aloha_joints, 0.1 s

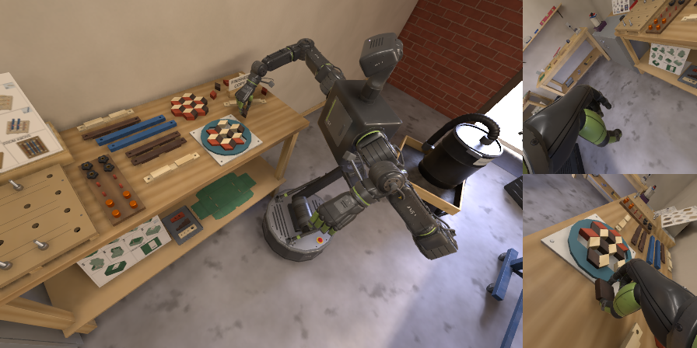R joints 113 86 -123 113 96 -44 -15, 417 -348 74, -1 0 -100, 80 61 -1, 17, tips 15 25 124, 15 69 125, 7 45 63, -10 43 56, -22 41 51. L joints 131 98 -91 126 84 -97 39, 334 429 282, 1 0 -100, -97 -26 -1, 29, tips 14 -16 124, 15 -77 125, 6 -43 74, -10 -41 66, -21 -39 59. Torso joints 420. Base. Camera 647 678 889, -23 -57 -79, -97 20 14
[2.295, 1.709, -1.590, 2.196, 1.459, -1.701, 0.686, 0.30, 0.014, -0.016, 0.124, 0.015, -0.077, 0.125, 0.006, -0.043, 0.074, -0.010, -0.041, 0.066, -0.021, -0.039, 0.059, 1.965, 1.507, -2.145, 1.976, 1.682, -0.771, -0.263, 0.18, 0.015, 0.025, 0.124, 0.015, 0.069, 0.125, 0.007, 0.045, 0.063, -0.010, 0.043, 0.056, -0.022, 0.041, 0.051, 0.420, 0.000, 0.000, 0.000]

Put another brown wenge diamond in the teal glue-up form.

[2.295, 1.709, -1.590, 2.195, 1.459, -1.701, 0.685, 0.30, 0.015, -0.015, 0.124, 0.015, -0.077, 0.125, 0.006, -0.044, 0.074, -0.010, -0.041, 0.065, -0.022, -0.040, 0.058, 1.917, 1.321, -2.134, 1.899, 1.630, -0.688, -0.083, 0.02, 0.016, 0.036, 0.121, 0.017, 0.056, 0.123, 0.007, 0.045, 0.062, -0.010, 0.043, 0.056, -0.021, 0.041, 0.051, 0.420, 0.000, 0.000, 0.000]
